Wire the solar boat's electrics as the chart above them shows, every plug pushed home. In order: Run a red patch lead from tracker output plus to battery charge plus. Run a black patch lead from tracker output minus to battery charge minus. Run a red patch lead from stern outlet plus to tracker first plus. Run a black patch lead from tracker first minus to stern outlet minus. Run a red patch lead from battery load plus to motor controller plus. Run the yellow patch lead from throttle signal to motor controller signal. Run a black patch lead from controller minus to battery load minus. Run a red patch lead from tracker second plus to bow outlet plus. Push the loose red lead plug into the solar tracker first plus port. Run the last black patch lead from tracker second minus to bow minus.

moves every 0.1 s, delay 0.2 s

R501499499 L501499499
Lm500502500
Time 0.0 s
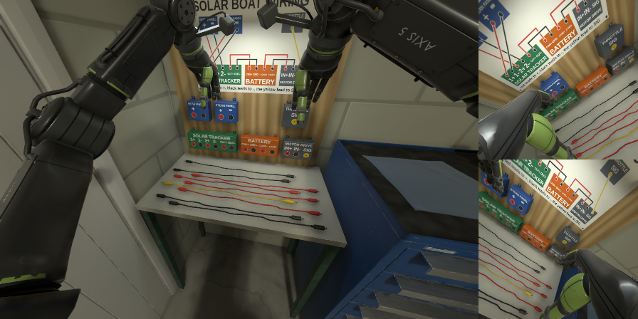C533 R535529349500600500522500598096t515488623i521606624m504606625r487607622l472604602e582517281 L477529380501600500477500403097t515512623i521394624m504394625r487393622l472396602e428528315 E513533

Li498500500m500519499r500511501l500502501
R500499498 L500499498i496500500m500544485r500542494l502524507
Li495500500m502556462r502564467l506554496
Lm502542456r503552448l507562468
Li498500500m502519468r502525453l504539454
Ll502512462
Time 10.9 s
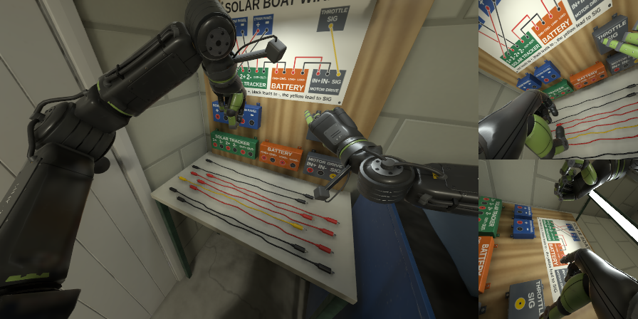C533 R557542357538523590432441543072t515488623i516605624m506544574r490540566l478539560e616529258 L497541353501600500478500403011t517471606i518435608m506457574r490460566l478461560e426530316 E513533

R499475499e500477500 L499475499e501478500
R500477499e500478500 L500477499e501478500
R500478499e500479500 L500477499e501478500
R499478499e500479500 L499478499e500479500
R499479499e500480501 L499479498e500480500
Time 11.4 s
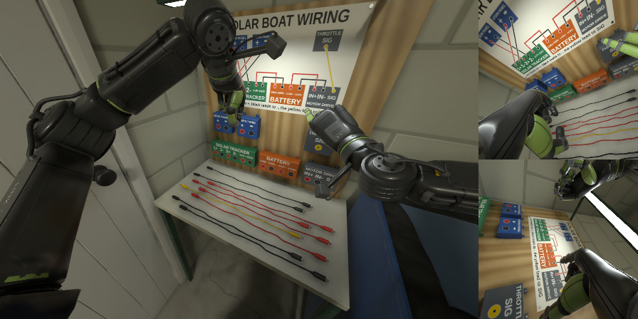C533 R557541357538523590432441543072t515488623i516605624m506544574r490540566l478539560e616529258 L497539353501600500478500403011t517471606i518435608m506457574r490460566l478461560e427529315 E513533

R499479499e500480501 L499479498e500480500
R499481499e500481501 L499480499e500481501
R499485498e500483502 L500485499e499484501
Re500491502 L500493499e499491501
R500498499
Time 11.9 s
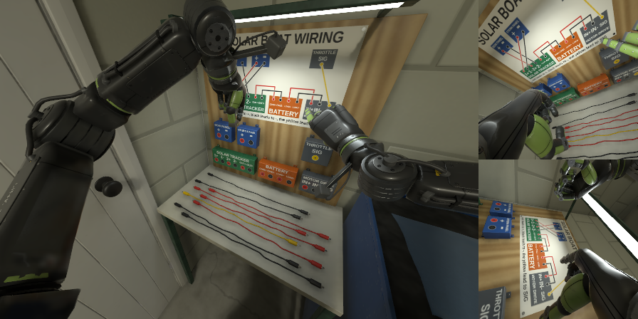C533 R557541357537523590432441543072t515488623i516605624m506544574r490540566l478539560e616529258 L497539353501600500478500403011t517471606i518435608m506457574r490460566l478461560e426529315 E513533

hold
hold
hold
hold
E487505
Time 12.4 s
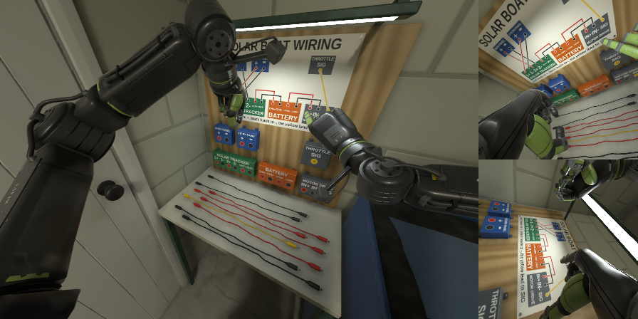C533 R557543357537523590432441543072t515488623i516605624m506544574r490540566l478539560e616529258 L497541353501600500478500403011t517471606i518435608m506457574r490460566l478461560e426530315 E513533

E465515
E445523
E443524
E461517
hold
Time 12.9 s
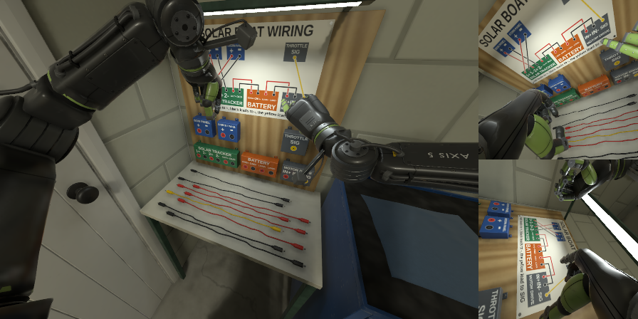C536 R537541365523523595426441532072t515488623i516605624m506544574r490540566l478539560e610528276 L478539352501600500493500400011t517471606i518435608m506457574r490460566l478461560e413529304 E504537

hold
hold
hold
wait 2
R501507494498504500500t500506502i499494502 L494509500500501503500
R502518489495509500500t500512501i499489501 L488520501501502506500
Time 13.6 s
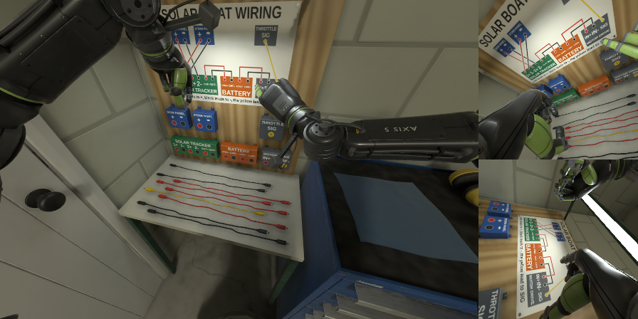C539 R523540368514523596423441525072t515488623i516605624m506544574r490540566l478539560e605527287 L466538349501600500503500400011t517471606i518435608m506457574r490460566l478461560e406528295 E498539

R502528486492512500500i500488501 L483529502501502508500
R503533484491514500500t500511499i500489497e483498514 L480534503501503509500
R504535482491516500500t500509495i500489489e477500518 L479537504501504510500
R504534482491517500500t500511489i501487483e475503520 L479537503501503511500
R504535482491516500500t500512484i501489486e474506520 L480537503501503511500
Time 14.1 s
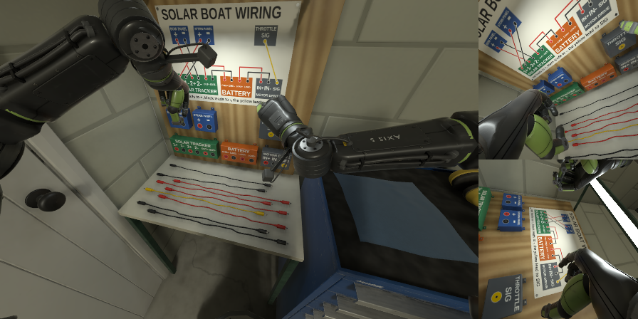C539 R525552363529532590429444543052t515500624i515592625m506544574r490540566l478539560e600527292 L459551351489599502499502400011t517471606i518435608m506457574r490460566l478461560e401534294 E498539

R505535483491516500500t501510486i502490492e474509520 L481537503502503510500
R505535483490517501500t501512492i501490498e474514520 L480538503502503510500
R505535483490517501500t501510497i501489500e474515518 L479538503501504511500
R505535483491516500500t501511499i500495500 L480537503501504511500
R505535484491516500500t500505500i500499500 L481536503502503510500
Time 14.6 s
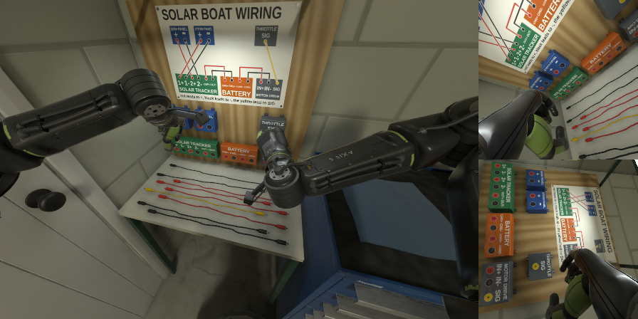C539 R528573353553547570448454571025t516518607i517573608m506544574r490540566l478539560e587531302 L447572353470595506493504400011t517471606i518435608m506457574r490460566l478461560e394543291 E498539

R506536484491516500500t500501498i501495497m500500499r500500499l501500499e480523514 L481537503502503510500
R506536484490516500500t500496500i500497500m501500500r500499500l501500500e474509510 L480538504501503511500
R506536484490516501500t500501500i500498500m500500501e470497507 L480537503501503511500
R506535484491516501500t501503501m500500501r500500501e472499506 L480538503501503510500
R506534484491516500500e477507506 L480537503502504510500
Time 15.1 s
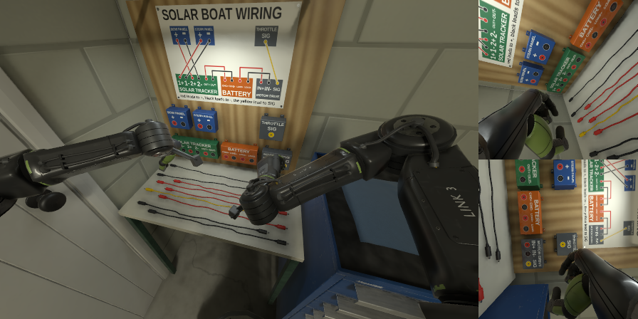C539 R532594344570558541473468591013t517526605i518564607m506544574r490540565l479539559e574541310 L435593356451587510485503401011t517471606i518435608m506457574r490460566l478461560e389552288 E498539

R507536484491516500500t501506498i502492497m500500498r500501499l500500499e483515506 L480538503502504511500
R508536484491516501500t500501500i500500501m500500499r500501500l499500500e488520505 L481537503502503511500
R508536484490515501500i500501500m500500501r501500500l499500500e491522504 L481537503501503510500
R508537484490515501500i499504501m500500501r500500501l500500501e494526503 L480538503501504510500
R507535485491515501500l501500500 L481536503502504510500
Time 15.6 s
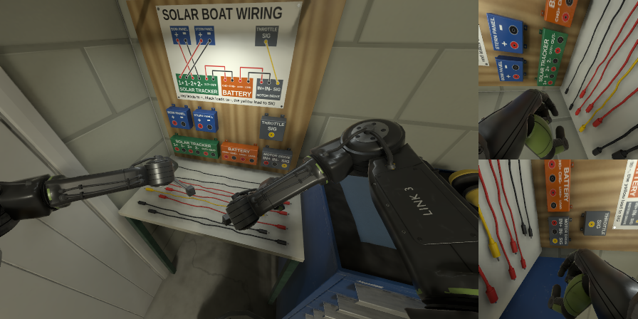C539 R536615334577563508502484599006t518531605i519561606m506543573r490541566l479539559e562546313 L423615359436575516479502402011t517471606i518435608m506457574r490460566l478461560e387561286 E498539

R506528488493512501500 L485529502502503508500
R504518491496508500500 L491520501501502506500
R503508495498504500500 L496509500
hold
hold
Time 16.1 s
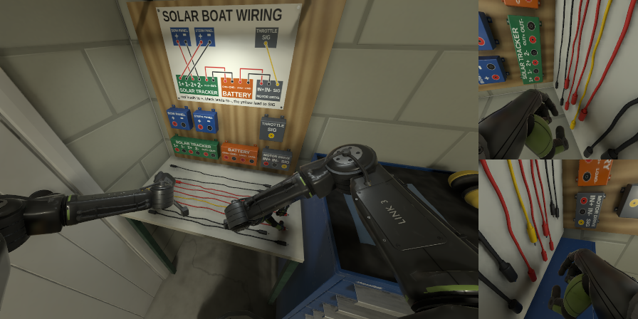C539 R539633326575563480526499597010t517529606i518565607m506543574r490540566l479539560e560560313 L413633361426564521473500404011t517471606i518435608m506457574r490460566l478461560e387569285 E498539

hold
hold
hold
R502500499 L502498500
hold
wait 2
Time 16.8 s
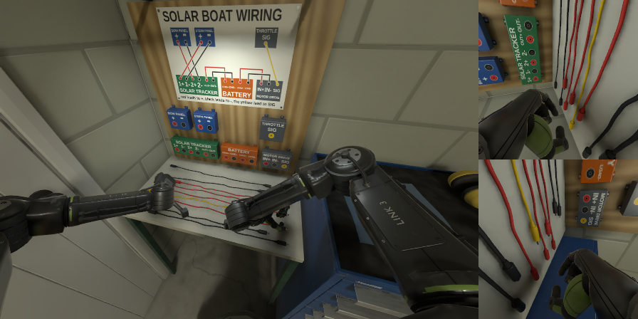C539 R539633326575563479527500596010t517529606i518565607m506543574r490540566l479539560e561561313 L413634361425563521473500404011t517471606i518435608m506457574r490460566l478461560e387570285 E498539

R501503500 L501507499
R500507500 L501515499
R500510500 L502520500500501500500
R500510501500499500500 L502521501
R500510500 L501518500
R500510500500499501500 L501512498
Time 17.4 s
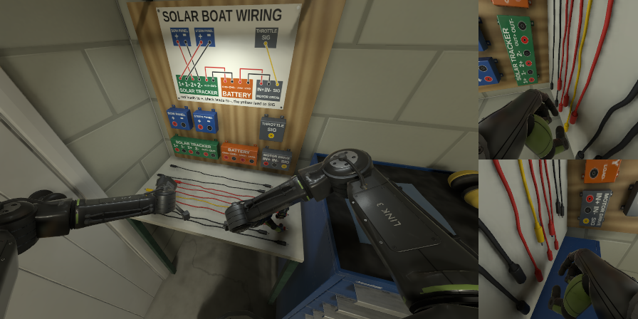C539 R539636326575563479527500596010t517529606i518565607m506543574r490540566l479539560e560563313 L413640361426563521472500404011t517471606i518435608m506457574r490460566l478461560e389573286 E498539

R500511500 L500505496
R501511500500499500500 L499501494
R501512499 L498499493
R501512499 L499500493
R501509499 L500502495
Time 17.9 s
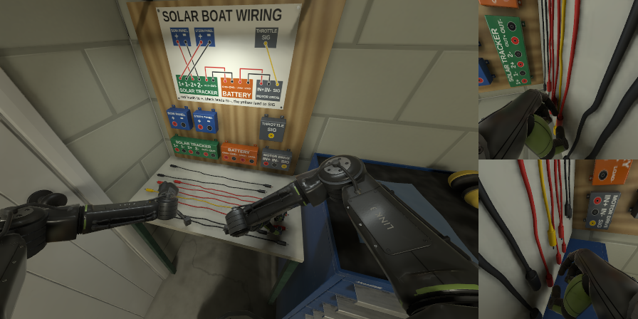C539 R539643327575563480525500597010t517529606i518565607m506543574r490540566l479539560e559567313 L413646360426563522472500404011t517471606i518435608m506457574r490460566l478461560e390576286 E498539

R501506499 L500504498
R501503499
L501500499
hold
Ri500500501 L501500499
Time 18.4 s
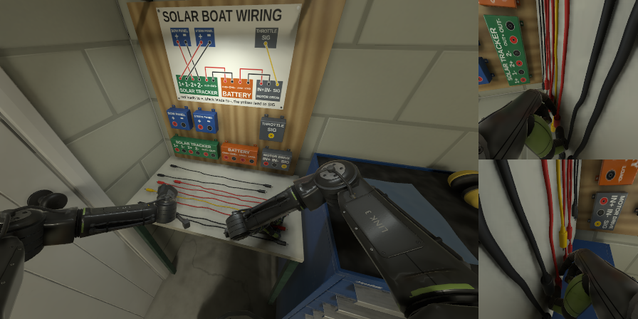C539 R539647327575563480525500597010t517529606i518565607m506543574r490540566l479539560e558570313 L412647359426563522472500404011t517471606i518435608m506457574r490460566l478461560e389577285 E498539

hold
Rt501502501i500498501 Lt501498500i500502500
Rt501505500i501495500 Lt501495500i501505500
R501501499
R501501499500500500500i501495500 Li501505500
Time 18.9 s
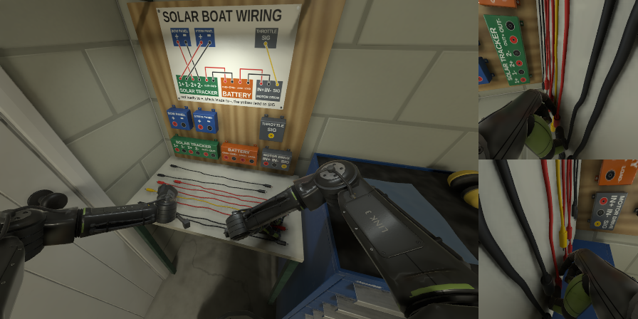C539 R539647327575563481525500597009t517529606i518565608m506543574r490540566l479539560e558570313 L412647359426563522472500404011t517471606i518435608m506457574r490460566l478461560e389577285 E498539

Ri501495500 Li500505500
Ri500495500 Li500505500
Rt500497500i500495500 Lt500503500i500503499
Rt500500499i500498498r500500499 Lt500499499i501504498r500500499
Rt501504498i501495497m500500497r500500497l500500498 Lt501494497i502508496m500500497r500500497l501500497
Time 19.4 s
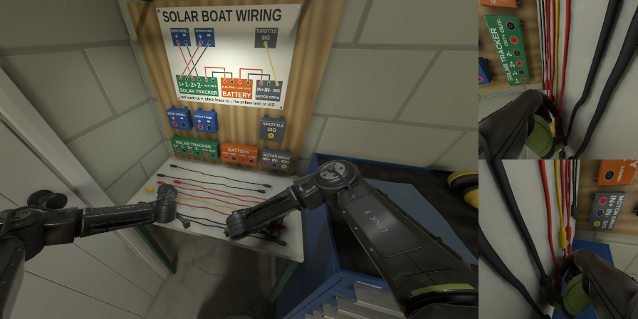C539 R539647328575563481525499597003t517534606i518561608m506543574r490540566l479539560e557570313 L413647359426563522472501404004t517467606i518440609m506457574r490460566l478461560e389577285 E498539

Rt501509496i502492495 Lt501490496i502510495
Rm500500497r500500497l501500497 Lm500500497r500500497
Rt501508497i501491496m500500497r500500497 Lm500500497r500500497l501500497
Rm500500497r500500497l501501497 Lm500500497
Rm500500497r500500497 Lt501491496i502510495m500500497r500500497
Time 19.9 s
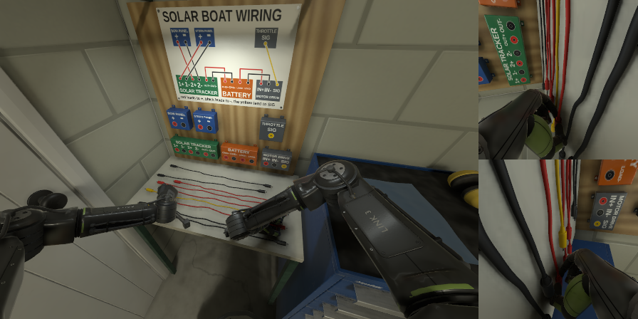C539 R539647328575563481525500597002t517534605i519559607m506543571r490540564l479539557e557570313 L412647359426563522472501404003t518466606i518441608m506457571r490460563l479461557e389577285 E498539

Ri502491496m500500497r500500497l500500498 Lm500500497r500500497l500500498
Rm500500497l500500498
Rm500500497r500501497l500500498 Lm500500497r500499497l500499498
hold
Rt501508496m500501498l500501498
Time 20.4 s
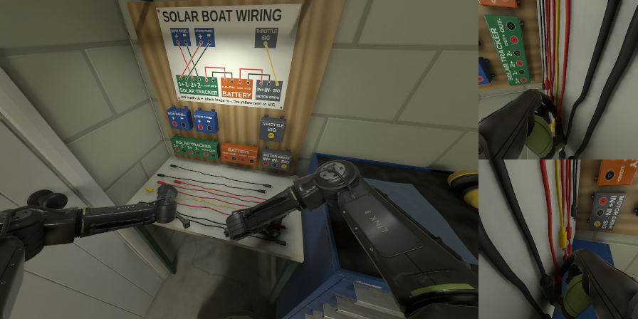C539 R539647328575563481525500597002t517535606i518559607m506544567r490540559l479540554e557570313 L413647359426563522472501404002t518466606i519441608m506457567r490460559l479461553e389577285 E498539

Lm500499498r500499499l500499499
Rm500501498r499501499
R500498498 L501497498e501495503
R499493498 L502493498m500499499r499499499l500499499e500494502
R498483500t501506497i501492496r500501499l500501499 L504482498e497492500
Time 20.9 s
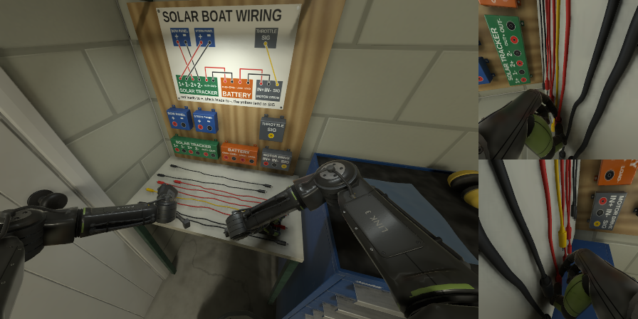C539 R539647328575563481525499597002t517535606i519559607m506545564r490541557l478541551e557570313 L412647359426563522472501404003t518466606i519441608m506456563r490459557l479459552e389577285 E498539

R496472501t501504498i500495498e501480503 L505470498t501494497i501507496r499499499e495487499
R496463501501499501500t500503498l500501500e502474503 L505461499500501501500t500496498i500505497r500499499e494482499
R495458502501498501500i500496498m500500501e504470502 L505457500499502502500m500500501r500499500
R492463506502494501500r500500501 L507463503497505505500l500500501
R488470511505491502500 L509471507496509507500i501505498r500500501
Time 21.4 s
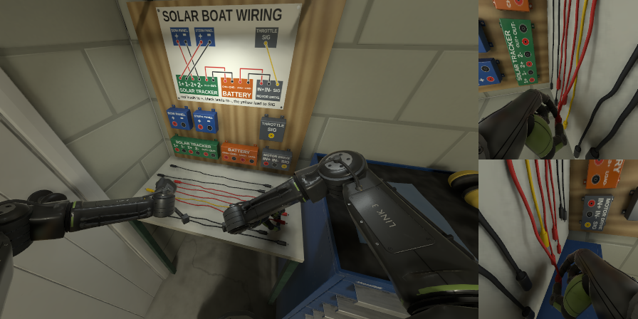C539 R537636328575563482524499597003t518534606i518559608m506545563r490543556l478542551e558562313 L414636358426563522471500404003t518466606i519442608m506455562r490458556l478458551e387571284 E498539

R484478515507488504500 L511479509495512509500
R481483517507486504500 L513484509495514510500
R480485517508484504500 L513486509494514510500
R481485517508484504500 L513486510494514510500
R482485517508485505500 L513486510494514510500
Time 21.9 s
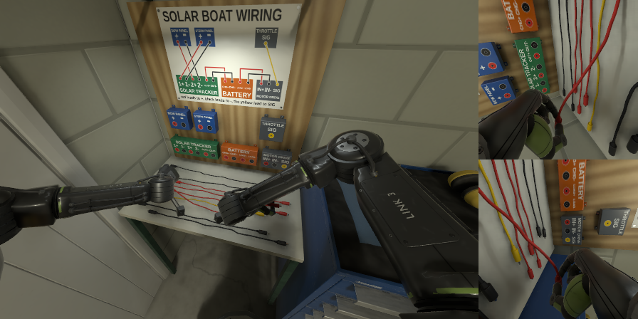C539 R529621335573568502506491599003t517534606i518559608m506545563r490543557l478542551e558551314 L419621363423555532455488411004t517466606i518442608m506455563r490458557l478458552e387563286 E498539

R482485517508485505500 L512486509495514510500
R482486518508484505500e501487498 L512486509495515510500t501495498i501506497
R481487518508484504500l501499501 L512487509494515510500r500499499
R481491518508485505500e507502500 L512490510494514510500
R481497518508485505500e512515501 L513494511494514510500
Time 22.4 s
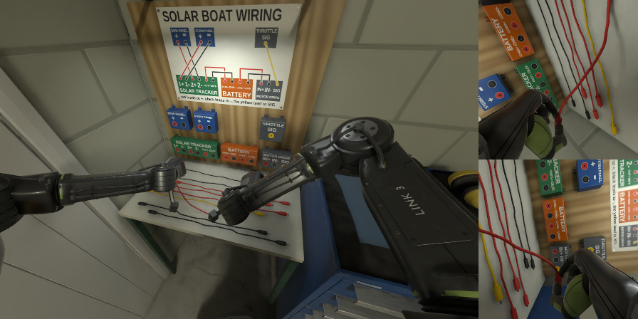C539 R518613347562571533478476594003t517534606i518559608m506545563r490543557l478542551e558543313 L425614369424544548437469429004t517466606i518442608m506455563r490458557l478458552e389557289 E498539

R482503519508484505500t501505498i501495498r500500499e515524502 L513500511494514510500t500493497i501507496l501500499e511491508
R481507519508484505500t501506498i501494497l500501499e515529501 L514506510494514510500i501508496m500500499e512492510
R482508519509485505500t501507497i501493496m500500499r500501499e508522501 L514507511495514510500t501492496i502509495
R482511519508485505500t501508496i502492496e505517500 L513510511495514510500i502508496
R481510520508484505500t501509496e507521499 L512509512494514510500i502509495e507502505
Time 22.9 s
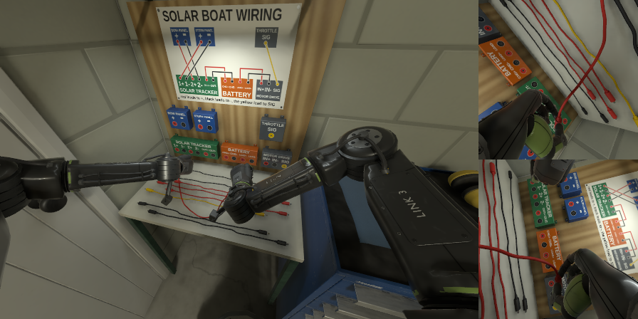C539 R505612359543568559454460579003t518534606i518559608m506545563r490542557l478541552e563551313 L433612376432536563429448452004t518466606i518442608m506455563r490457556l478458551e394551293 E498539

R481511519508484505500e507523499 L512510510494514510500t500491496e516498511
R481508520509484505500e504518499 L514507512495514510500e519492512
R482511520508484505500t501508496i501491495e500518499 L513509511494514510500t500493497i501507496
R482510521508485505500e497515499 L512508511494514510500i501508496
R481510520508484506500e498523498 L512508511494515510500t501492496i501509495e516502510
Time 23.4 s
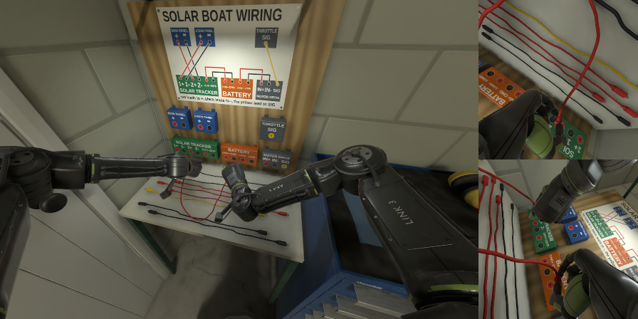C539 R493618370518560578438445556002t518534606i519559608m506545563r490543556l478542551e565561313 L440618383444531577431431478003t518466606i519442608m506455562r490457556l478458551e402549298 E498539

R481510520508484506500e501532495 L513508511494515510500i501508496e515508509
R482510521508484505500e499537493 L513509511494514510500i502509495e517507509
R485509522507486504500e495535492 L512508513495512509500t500494497i501506497e519508509
R489508523506489504500e488528493 L512506516496511508500t500495498i501505497e519512509
R496505525503492503500 L511503520497508505500t500496498
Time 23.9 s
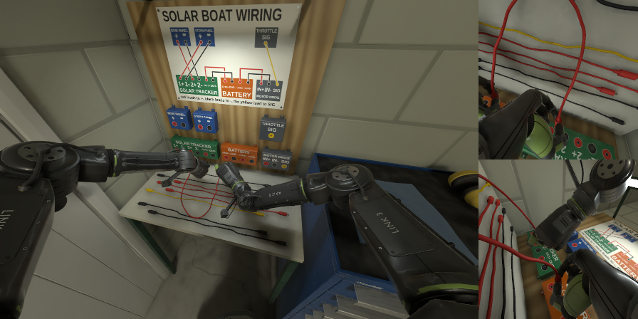C539 R481623383488547587431433527002t518534606i519558608m506545563r490543556l478542551e564574311 L447624390461531587444418504004t518466606i518442608m506455562r490457556l478458551e411551303 E498539

R502502527501496501500 L509501524498504502500m500500501l500500501
R504500523501498501500t501506497i501494497 L508499521499502501500t500495498r500500501
R504500515t501503498i500496498 L506498515t500494497i501506497
R503499507 L504498507t500493497i501507496
Rm500500501 Li502508496r500500499l500500499
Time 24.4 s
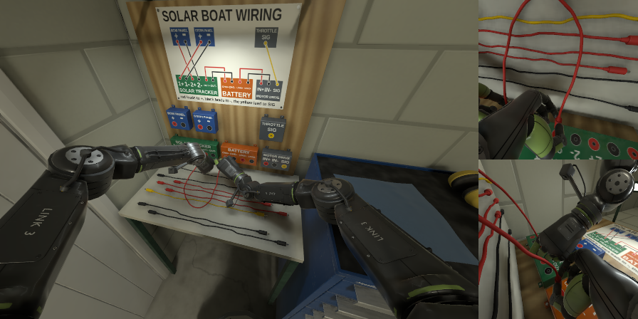C539 R478625397475541588431429514002t518534606i519558608m506545563r490543556l478542551e557582309 L452626402469533589452414515004t518466606i518442608m506455563r490457556l478458551e422556307 E498539

Li502507496m500500499
Rt500504498l500499501 Lt501496498i501505498
Rr500499501 Ll501500500
L501499499m500500501r500500501
R502499502 L502499502
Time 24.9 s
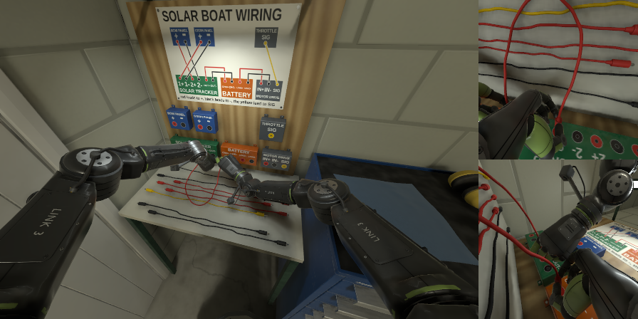C539 R479625399475541588431429514003t518534606i518558608m506545563r490543556l478542551e555582309 L453626405469532589452414515003t517466606i519442608m506455563r490457556l478458551e424558308 E498539

R504499505 L502499505
R503499505 L502499506
R502498503 L502499504
R500497502 L501499502
R500497502 L501499501
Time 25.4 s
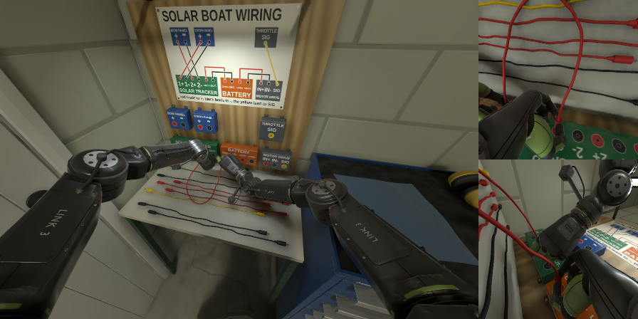C539 R480626401475541588431429514003t518534606i518558608m506545563r490542557l478541552e554583309 L454626407469533589452414515004t518466606i519442608m506455564r490457557l479458551e427560308 E498539

R500498501 L502499501
R501498501 L502500501
R502498502 L502499501t499495498i501506497
L503498501t499493497i501507496r499500499
R502498501t499505498i501495498r500501499 L502498501m500500499
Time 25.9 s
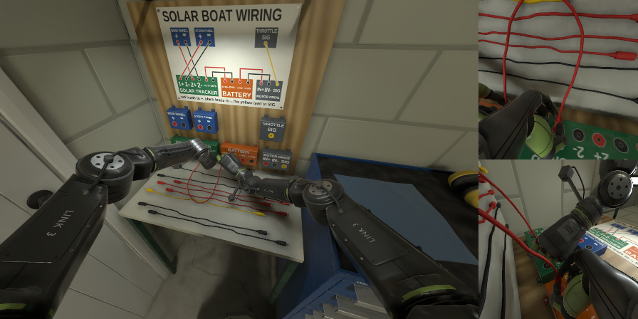C539 R480625403475541588431429514003t518534606i518558608m506545563r490542557l478541552e552583309 L454627409469532589452414515004t519467606i519442608m506455564r490457557l479458551e429561309 E498539

Ri501494497l501501499 Lt499491496i501508495
Rt499507497i501493497m500500499 Li502509495
Ri501492496 Lt500490495i502510495
Rt500509496i502492496
Rt500511495i502490494 L502498500t500488494i502511494
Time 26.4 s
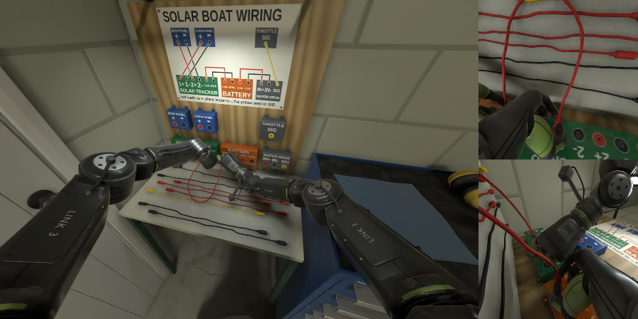C539 R480625403475541588431429514003t518534606i518558608m506545563r490543556l478542551e552583309 L454627410469532589452414515004t518467606i518442608m506455563r489457556l478458551e430562309 E498539

R503498500t501518490i504483489m500500501l500499501 Lt501481489i504517488m500500501r500500501
R504498501t502522486i505479485 L503497501t502477485i505521484
R505498502i505479485 L504497502r501500500
R506498504t502523485l500500499 L504497503t501476485i505522485r500500499
R507498506m500500499l500501499 L504497505m500500499
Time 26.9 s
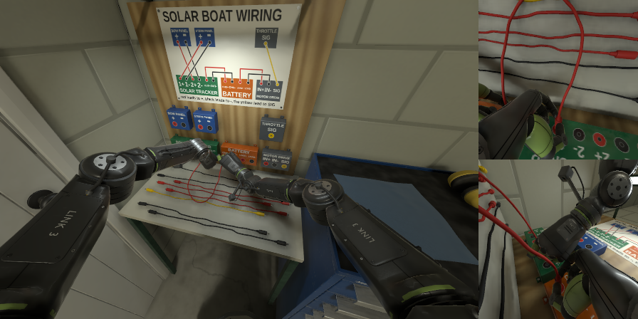C539 R480625403475541587431429514002t518534606i518558608m506545563r490543556l478541552e552583309 L454627410469532589452414515004t519466606i518442608m506455563r490457557l478458551e430562309 E498539

R508498508 L504497507
R508498510 L505497508
R508499511 L505497509
R509499512 L504498509
R508499510 L504498508
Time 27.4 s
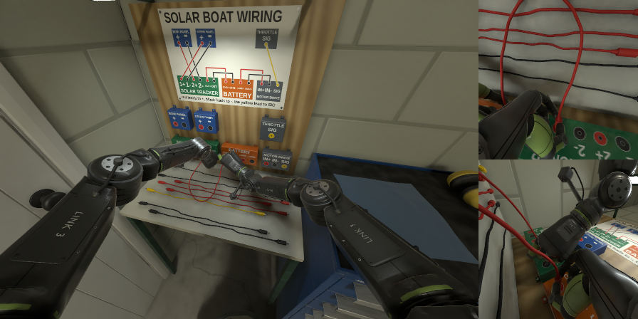C539 R481625406474542587431429513002t520534606i518558607m506545563r490543556l478542551e551583310 L455626412469533589452414515003t519466607i519442608m506455563r490457556l478458551e434564311 E498539

hold
hold
hold
R504499504t499519489i504482489 L502498504t501480488i504518488
R501499500t499508497i501492497 L500499500t500492496i501508496
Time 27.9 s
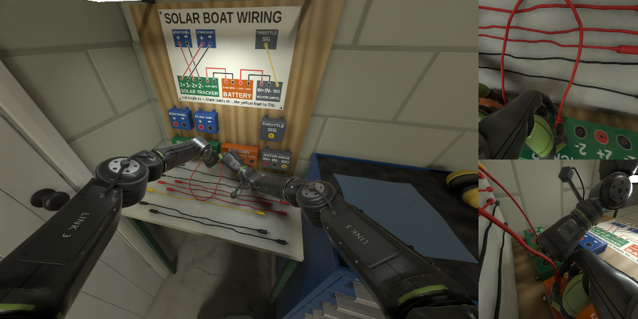C539 R482625407474542587431429513002t520534606i518558607m506545563r490543556l478542551e549584311 L456626413469533589452414515003t520466606i519442608m506455563r490457556l478458551e436565311 E498539

R501499499t500499500i500501500 Lt500501500i500499500
Rt500497500i499503500 L502498500t500503501i500497500
R503497500t500495500i499505500 L503498499t500505501i500495500
R503494498t500495501 L505497497t498506501i499493500m500501505r500501504l500501501
R505490494t501497500i500503500 L508494493t497505501m500501506l501502505
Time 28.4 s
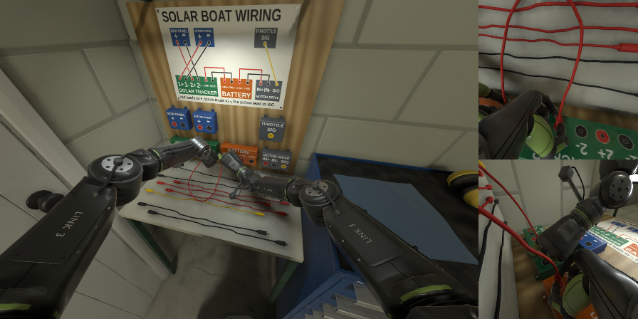C539 R481625405475542588431429514005t520532606i518561608m506545563r490543556l478542551e550583309 L455626412469532590452414515006t520469607i518441608m506455563r490457556l478458551e433563309 E498539

R507488490t500499500 L510491489t497501499i499497500m500500506r500503504l500502504
R505486482e522489503 L506488483t499498499m500500506r500501505l501502504
R500486476i500501500e522488502 L500487477m500501505r500501505l500501504
R498489474499501499500 L496489474501498499500m500501504
R499490476499503498500 L493490476501496498500m500500502l500500503e482483495
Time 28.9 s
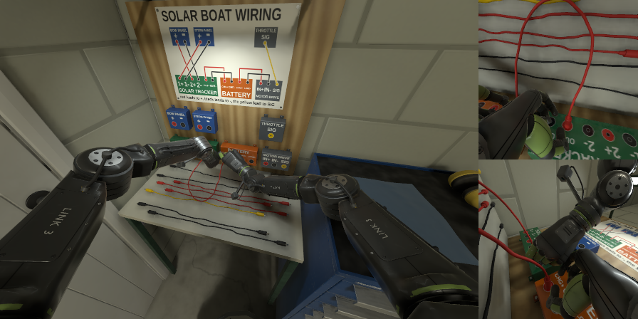C539 R483620400475541588431429514010t520529606i518564608m506545563r490543556l478542551e559579310 L458623406470532590452414515013t518472607i517435608m506456571r490460562l479461556e429558309 E498539

R502492475497506497500 L488492478502494495500r500500502e480484493
R504494473495509496500 L484494479503491492500m500500501r500500501e476490491
R506496473494511495500t499500500m500499504r500498503l501498503 L480497480504488490500e473498489
R506498475493512494500t498500500m500498507r500499503l500499503 L479497481504487489500e474502489
R507499476493512493500m500499509r500498507l501498506 L478498482504487489500e475506489
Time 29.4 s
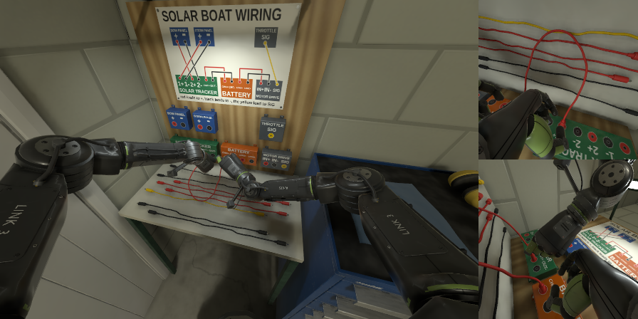C539 R484616386487548587430434526011t520529606i518564608m506545563r490543556l478542551e569573310 L452619394463532587443418505011t518471607i517435608m506456574r490460566l478461559e416549305 E498539

R507499475493512493500l500500504 L479498483505487489500
R507499475493513493500t499500500m500501505r500500504l500499502 L479498483505488489500
R507498475493513493500r500500502l500500502 L479497483505488489500
R507499476492513493500r500500502e489494503 L479498483505487489500
R507499476493513494500e487495503 L479498483505487490500
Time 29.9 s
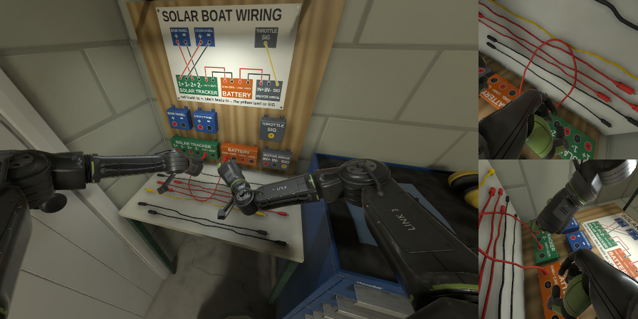C539 R489617372513559580431447550010t518529606i518565608m506543573r490541564l478540557e570568311 L440618384449535579428433483011t518471607i517435608m506457574r490460566l478461560e401551297 E498539

R507498476493513494500l500500501e485495503 L479497483505487489500
R508498476493513494500r500499501 L479497483505487489500
R508499476493514494500 L479498483504487490500
R507499477493513494500l501500501 L480498483504488490500
R505499482495510495500l501499501 L484497487504491492500
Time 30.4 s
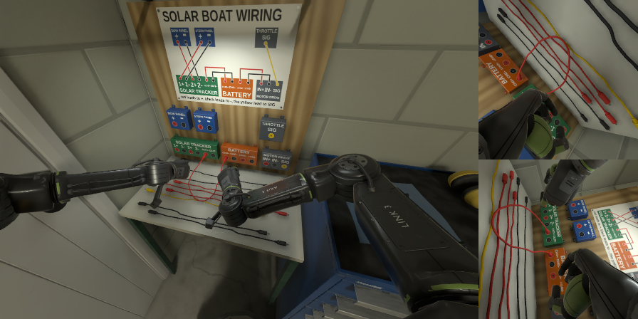C539 R494617359538566565441464572010t518529606i518565608m506544574r490540566l478540559e564565313 L427618375439540568423451459011t518471607i517435608m506457574r490460566l478461560e388556288 E498539

R504499487496507496500 L489498491503493494500
R503499493498504498500 L496498495
hold
R501499500
hold
